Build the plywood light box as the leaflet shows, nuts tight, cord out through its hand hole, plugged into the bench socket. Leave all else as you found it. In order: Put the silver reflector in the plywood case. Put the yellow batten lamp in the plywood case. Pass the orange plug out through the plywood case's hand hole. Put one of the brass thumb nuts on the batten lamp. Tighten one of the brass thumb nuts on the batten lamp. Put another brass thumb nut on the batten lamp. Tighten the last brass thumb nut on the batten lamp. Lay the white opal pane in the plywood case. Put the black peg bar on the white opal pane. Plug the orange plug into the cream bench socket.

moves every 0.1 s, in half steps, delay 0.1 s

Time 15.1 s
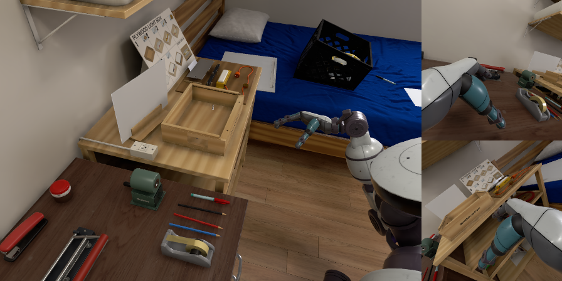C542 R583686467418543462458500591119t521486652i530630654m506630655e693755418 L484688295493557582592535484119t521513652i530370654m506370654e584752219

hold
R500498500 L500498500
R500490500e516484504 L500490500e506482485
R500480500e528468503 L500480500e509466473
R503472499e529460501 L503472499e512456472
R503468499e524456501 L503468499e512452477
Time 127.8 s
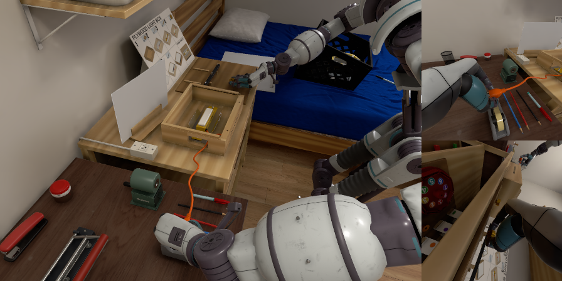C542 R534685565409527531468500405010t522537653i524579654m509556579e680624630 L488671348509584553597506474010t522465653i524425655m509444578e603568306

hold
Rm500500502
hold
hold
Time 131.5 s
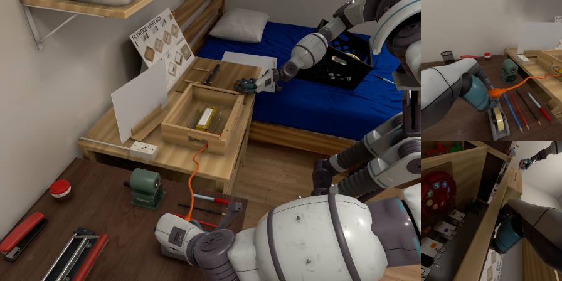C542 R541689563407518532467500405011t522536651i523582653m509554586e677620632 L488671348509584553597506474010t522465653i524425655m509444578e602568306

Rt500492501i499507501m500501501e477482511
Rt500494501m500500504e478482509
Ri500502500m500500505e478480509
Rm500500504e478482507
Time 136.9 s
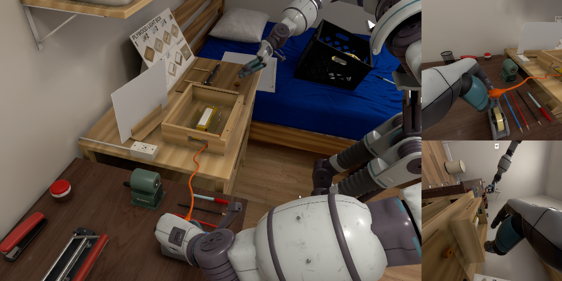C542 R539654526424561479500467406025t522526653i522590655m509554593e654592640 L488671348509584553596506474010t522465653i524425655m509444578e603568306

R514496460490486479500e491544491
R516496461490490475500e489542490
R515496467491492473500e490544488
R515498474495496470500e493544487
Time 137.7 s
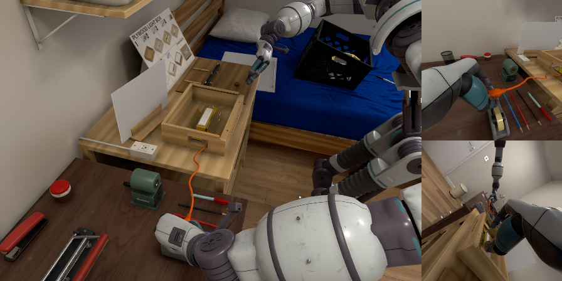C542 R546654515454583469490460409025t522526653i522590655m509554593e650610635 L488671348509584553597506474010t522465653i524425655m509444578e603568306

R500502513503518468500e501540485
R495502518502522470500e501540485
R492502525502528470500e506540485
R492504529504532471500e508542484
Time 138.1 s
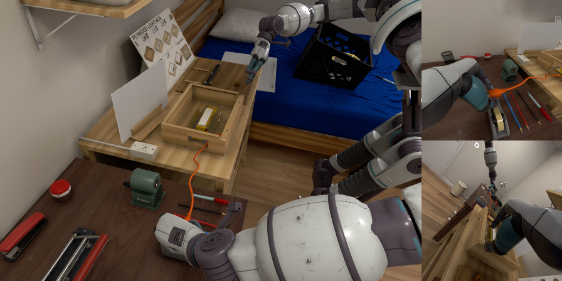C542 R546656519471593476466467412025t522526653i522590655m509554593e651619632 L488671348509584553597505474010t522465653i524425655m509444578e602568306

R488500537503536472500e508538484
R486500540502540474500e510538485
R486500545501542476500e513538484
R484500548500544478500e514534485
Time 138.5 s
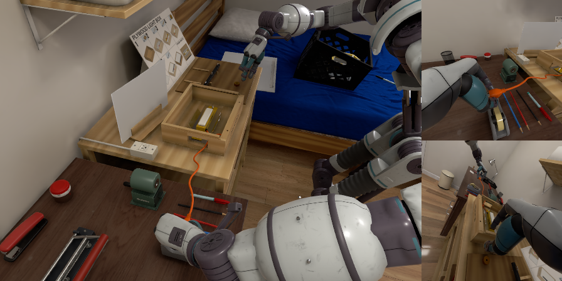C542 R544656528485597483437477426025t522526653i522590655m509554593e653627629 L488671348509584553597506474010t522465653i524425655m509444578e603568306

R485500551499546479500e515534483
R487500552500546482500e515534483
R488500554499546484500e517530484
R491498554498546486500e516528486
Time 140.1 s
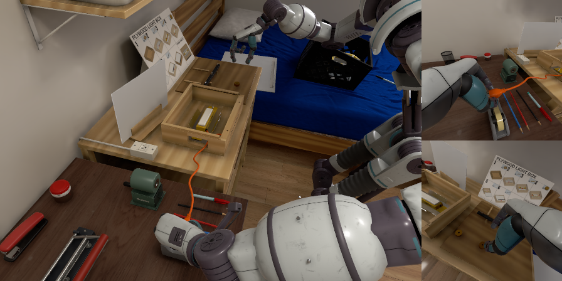C542 R540656565496598480402500518025t522526653i522590655m509554593e664644619 L488671348509584553597506474010t521465653i524425655m509444578e602568306

R501498503500502500500
R502502501
R500500500
hold
hold
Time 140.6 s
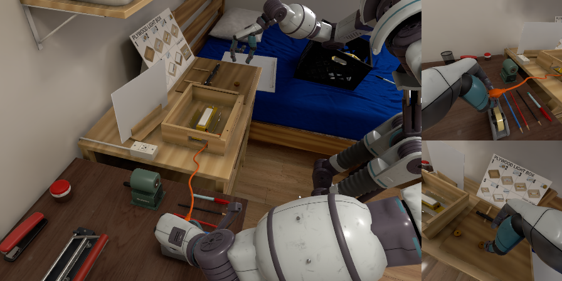C542 R540655565496598480402500519025t522526653i522590655m509554593e665644619 L488671348509584553597506474010t521465653i524425655m509444578e602568306

Ri500501500
Rt499492502i501507501m499501512
Rt499478502i504524502m498509535
Rt500472501i505531501m497541556
Rt501472498i507527499m501565548 Lt502476492i504520493
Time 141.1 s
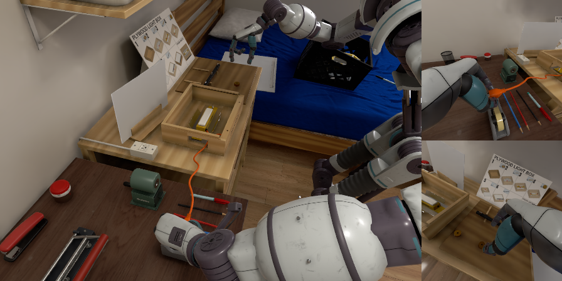C542 R540655565496598480402500519059t521508655i525612657m507563629e665644619 L488671348509584553597506474010t521465653i524425655m509444578e602568306

Ri507514498m502559526
Rt500487497i506509498
Rm501518499
Rm501510500
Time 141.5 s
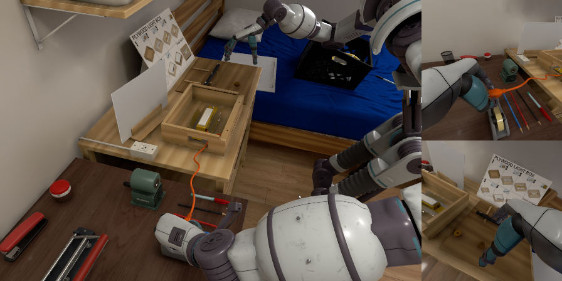C542 R540655565496598480402500519117t521488652i533627655m509623655e665644619 L488671348509584553597506474010t521464653i525424655m509444578e602568306

hold
hold
Rm500501500
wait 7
Lt504477493i502521493
hold
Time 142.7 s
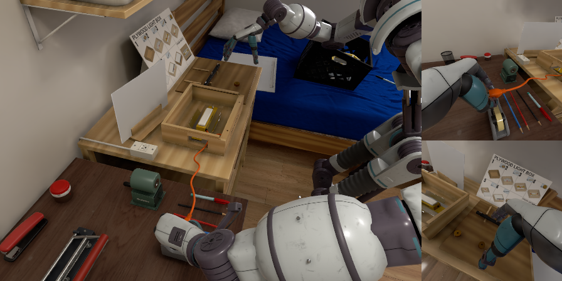C542 R540655565496598480402500519119t521486652i533627654m509630655e665644619 L488671348509584553597506474010t521464653i525424655m509444578e602568306

hold
hold
hold
hold
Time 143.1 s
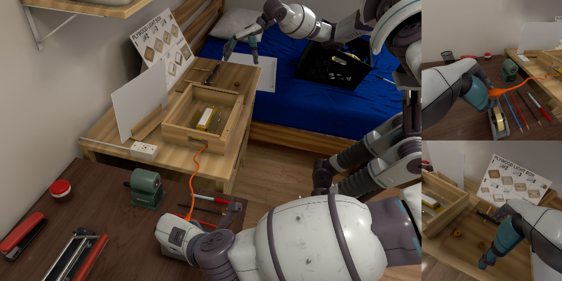C542 R540655565496598480402500519119t521486652i533627654m509630655e665644619 L488671348509584553597506474010t522464653i524424655m509444578e602568306

hold
R498530499t500508501i500497500m500496500
R496560500t500512501i500494500m500493500
R496574498t500514501i500491500m500490500
R496570500t500512500i501493499m500489500
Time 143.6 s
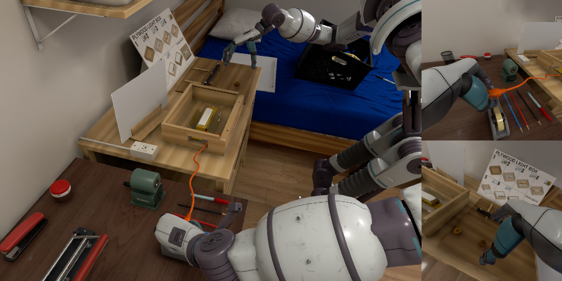C542 R539665565496598480402500519104t522498653i533620656m509624655e667647616 L488671348509584553597506474010t522464653i524424655m509444578e602568306

R496570500t500511500i501493499m500489500
R496566500t500511500i500492500m500489500
R498542499t500511500i500490500m500489500
Rt500511500i500489500m500489500
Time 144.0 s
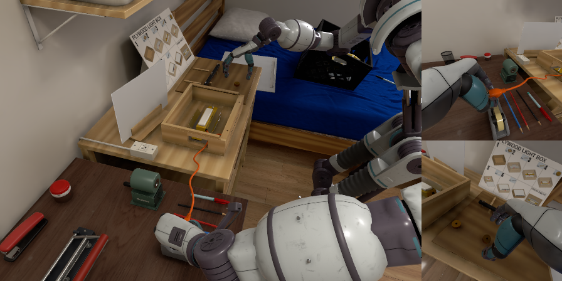C542 R538678565496598479402500519078t522511653i534610655m509610655e671651613 L488671348509584553597506474010t522464653i524424655m509444578e603568306

R500500500t500511500i500489500m500489500
Rt500509500i500489500m500489500
Rt500508500i500489500m500489500
Rt500508500i500489500m500489500
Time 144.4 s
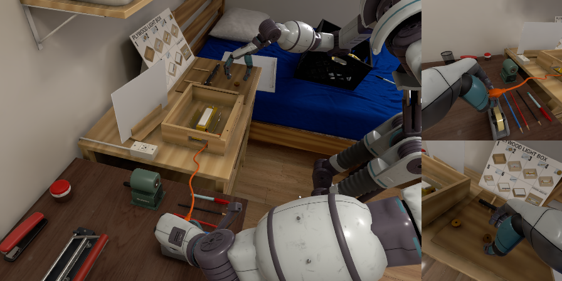C542 R538678565496598479402500519053t522523653i534596655m509596655e671651613 L488671348509584553597506474010t522464653i524424655m509444578e603568306

Rt500498500i500499500m500499500
Rt500503499i500498499m500498499
Rt500498500i500498500m500498500
Rt500503500i500495500m500495500
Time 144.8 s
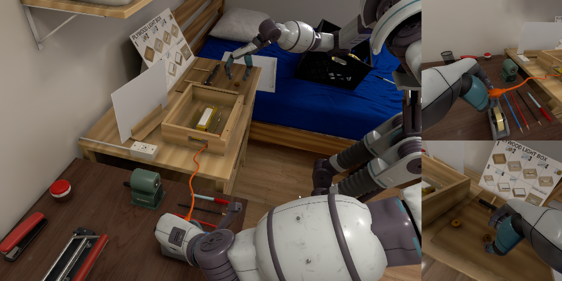C542 R538678565496598480402500519045t522526653i534591654m509591654e671651613 L488671348509584553597506474010t522464653i524424655m509444578e602568306

Rt500503500m500496500
Rt500505500i500499500m500499500
R501506498t500499500i500499500
R499520497t500501500m500499500
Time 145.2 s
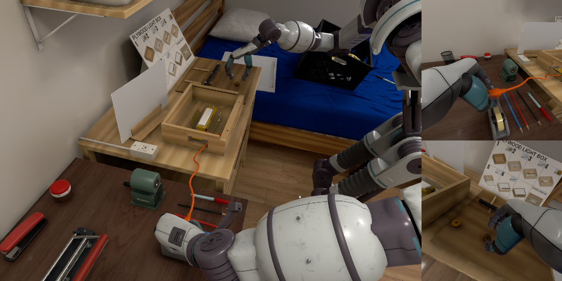C542 R538679565496598480402500519039t522528653i534588655m509588654e671651613 L488671348509584553597506474010t522464653i524424655m509444578e602568306

R500534496t500504499i500496499m500497499
R500534496t500499500i500499500m500499500
R502526496t500500501i500501500m500501500
R500520500t500499501m500501501
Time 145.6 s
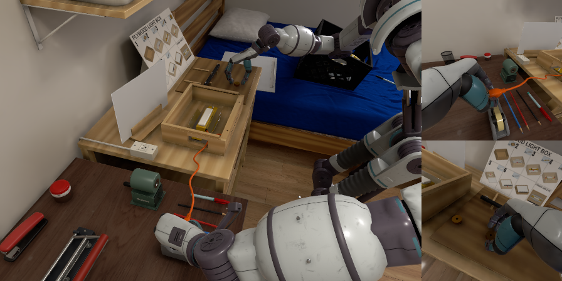C542 R538685564496598479402500519038t521528653i534586654m509587654e672653611 L488671348509584553597506474010t522464653i524424655m509444578e603568306

R500516500i500501500
hold
R502510501500500500500t500502500
Rt500505500i500496500m500497501
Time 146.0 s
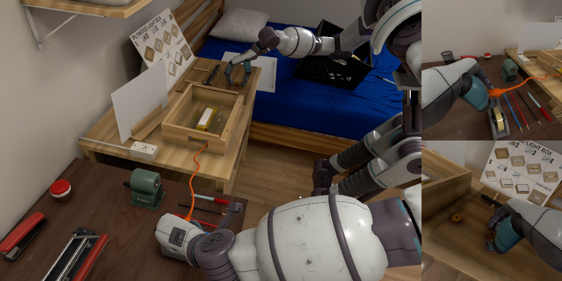C542 R538686564495598480402499519037t522529653i534587655m509586654e673654610 L488671348509584553597506474010t522464653i524424655m509444578e602568306

Rt500508500i500493500m500494501
Rt500510500i500490500m500491501
Rt500510500i500489500m500489500
Rt500503499i500499500m499498500
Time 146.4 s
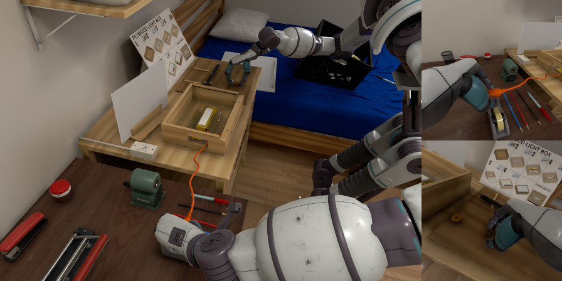C542 R538686564494598480402498519021t522538654i534579655m510580654e673654610 L488671348509584553597506474010t522464653i524424655m509444578e602568306

Rt501508498i499497499m499498499
Rt501514495i499495498m499495498 Lt505477493i503522492
R503508499t501515495i499493497m499493498
R500484491t501515496i499491498m499492498
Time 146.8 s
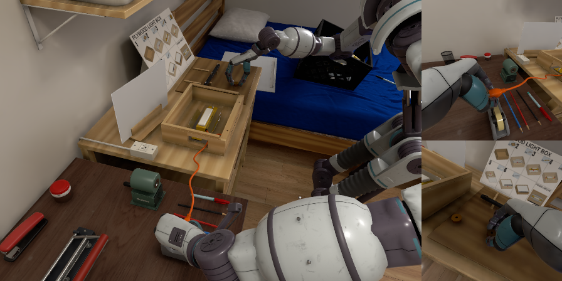C542 R538686564494598480402498519018t521541652i534579655m509580654e673654610 L488671348509584553597506474010t523464653i524424655m509444578e602568306

R496450478t502513496i499491497
R491420469
R491412466t502514496
R487422460
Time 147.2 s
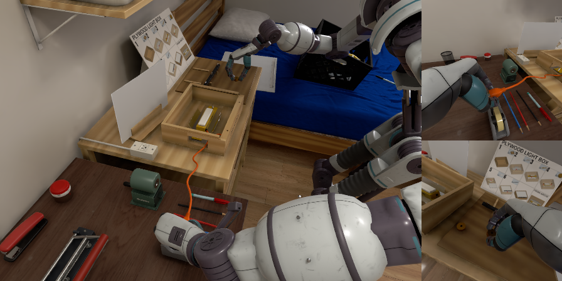C542 R537672559495598480402499519017t521541653i534577654m508578654e665654611 L488671348509584553596506474010t524464653i524424655m509444578e603568306

R482436452 Lt502477492
R474454437500496500500t503512496i498494498m500495498
R466472422500492500500t503514496i498493498m500494498
R459486409501492498500t503512497m500495498
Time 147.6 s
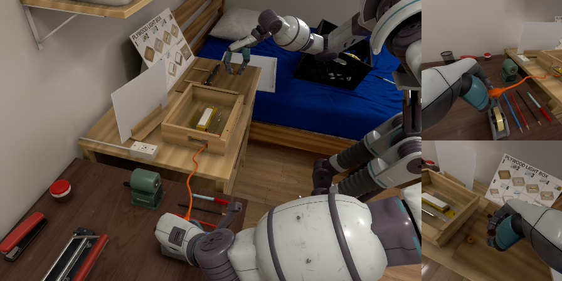C542 R531662545496598480401499517017t521541652i534578654m508578654e650657606 L488671348509584553596506474010t524464653i524424655m509444578e602568306

R455492403501492498500t502510498i498494499m501496499 Lt501477493
R454496400500492500500t502509498
R456496401499492502500t502511497i498493498
R456496401499492502500t502510497i499494498
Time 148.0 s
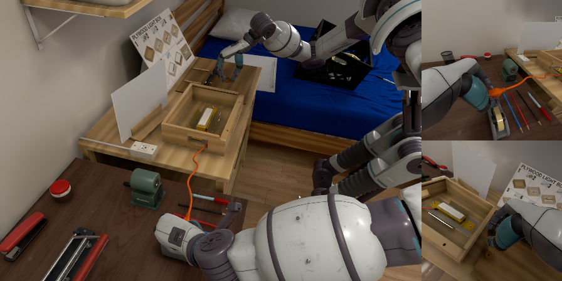C542 R522661525497598480401500511018t521540653i533578655m509579654e631662594 L488671348509584553596505474010t523464653i524424655m509444578e602568306

R456496401500492500500t502511497i499493498m500495498
R454498400500492500500t502510497i499494498m500496498e424506438
R454498400499492502500t502511497i499493498m500495498e428502438
R456496401499492502500t503513496i498492498m500494498
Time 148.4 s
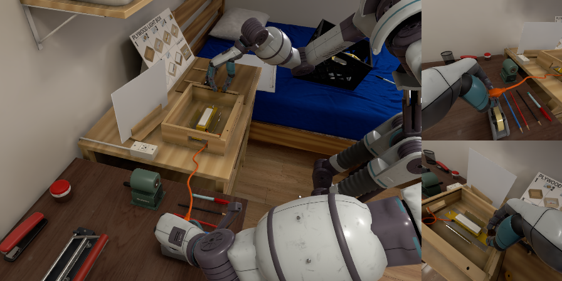C542 R512660503499598480400500505018t521540653i534578654m509579654e614664580 L488671348509584553596505474010t523464653i524424655m509444578e603568306

R456496401500490500500t503514496
R455496403499492502500
R456498401499492502500
R456498401499492502500i499491497 Lt501477493
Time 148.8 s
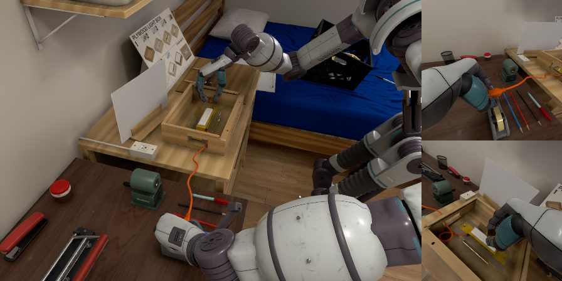C542 R502660482500598480400500498017t521540653i534578655m509578654e600663564 L488671348509584553596505474010t523464653i524424655m509444578e602568306

R455496403499492502500e444484433
R462508416499494502500e459488443
R471526434499496502500e480498456
R483548458497498501500
